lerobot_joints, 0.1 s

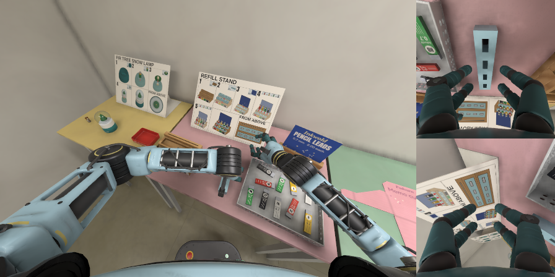R joints -7 48 -16 130 12 -46 -112, 510 -215 111, 85 21 -48, -52 43 -74, 30, tips 19 -23 131, 19 23 131, -19 23 131, -19 -23 131. L joints 64 10 -87 107 43 -91 -14, 394 -75 70, 35 -11 -93, 31 95 0, 45, tips 19 31 131, 19 -31 131, -19 -31 131, -19 31 131. Torso joints 738. Base. Head 1 49. Camera 131 -1 585, 65 1 -76, 1 -100 0
{"right_j1.pos": -7.5, "right_j2.pos": 47.6, "right_j3.pos": -15.9, "right_j4.pos": 130.0, "right_j5.pos": 11.6, "right_j6.pos": -46.1, "right_j7.pos": -111.8, "right_grip.pos": 27, "right_thumb_x.pos": 18.6, "right_thumb_y.pos": -23.3, "right_thumb_z.pos": 131.2, "right_index_x.pos": 18.6, "right_index_y.pos": 23.1, "right_index_z.pos": 131.4, "right_middle_x.pos": -18.6, "right_middle_y.pos": 22.7, "right_middle_z.pos": 131.3, "right_ring_x.pos": -18.6, "right_ring_y.pos": -23.3, "right_ring_z.pos": 130.9, "left_j1.pos": 63.9, "left_j2.pos": 9.9, "left_j3.pos": -87.1, "left_j4.pos": 107.3, "left_j5.pos": 43.4, "left_j6.pos": -90.8, "left_j7.pos": -13.9, "left_grip.pos": 41, "left_thumb_x.pos": 18.6, "left_thumb_y.pos": 31.1, "left_thumb_z.pos": 130.7, "left_index_x.pos": 18.6, "left_index_y.pos": -30.6, "left_index_z.pos": 131.1, "left_middle_x.pos": -18.6, "left_middle_y.pos": -30.7, "left_middle_z.pos": 131.1, "left_ring_x.pos": -18.6, "left_ring_y.pos": 30.9, "left_ring_z.pos": 131.2, "t1.pos": 738.3, "forward.pos": 0.0, "left.pos": 0.0, "turn_left.pos": 0.0, "pan.pos": 0.5, "tilt.pos": 49.3}

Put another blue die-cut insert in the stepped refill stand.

{"right_j1.pos": -7.5, "right_j2.pos": 47.6, "right_j3.pos": -15.9, "right_j4.pos": 130.0, "right_j5.pos": 11.6, "right_j6.pos": -46.1, "right_j7.pos": -111.8, "right_grip.pos": 27, "right_thumb_x.pos": 18.6, "right_thumb_y.pos": -23.4, "right_thumb_z.pos": 131.2, "right_index_x.pos": 18.6, "right_index_y.pos": 23.3, "right_index_z.pos": 131.4, "right_middle_x.pos": -18.6, "right_middle_y.pos": 22.6, "right_middle_z.pos": 131.3, "right_ring_x.pos": -18.6, "right_ring_y.pos": -23.2, "right_ring_z.pos": 131.4, "left_j1.pos": 63.6, "left_j2.pos": 10.0, "left_j3.pos": -87.4, "left_j4.pos": 107.2, "left_j5.pos": 43.1, "left_j6.pos": -90.5, "left_j7.pos": -13.9, "left_grip.pos": 41, "left_thumb_x.pos": 18.6, "left_thumb_y.pos": 31.3, "left_thumb_z.pos": 130.7, "left_index_x.pos": 18.6, "left_index_y.pos": -30.9, "left_index_z.pos": 131.2, "left_middle_x.pos": -18.6, "left_middle_y.pos": -31.0, "left_middle_z.pos": 131.2, "left_ring_x.pos": -18.6, "left_ring_y.pos": 31.3, "left_ring_z.pos": 131.2, "t1.pos": 738.3, "forward.pos": 0.0, "left.pos": -0.1, "turn_left.pos": 0.0, "pan.pos": 0.6, "tilt.pos": 49.3}
